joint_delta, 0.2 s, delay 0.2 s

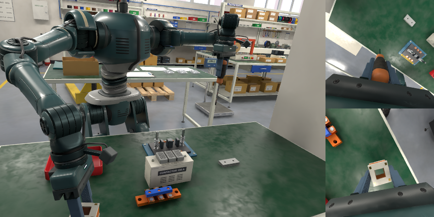R joints 76 51 -92 58 -88 60 -47, 592 -433 79, 24 7 -97, 77 -62 15, 48. L joints 95 57 -78 111 -82 104 58, 417 256 300, 0 0 -100, 6 -100 0, 29. Torso joints 456. Base. Camera 960 -567 470, -69 63 -35, 65 75 8

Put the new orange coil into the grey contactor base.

R556545455761427522696490 L503500502499502503500472 T498 B500500500
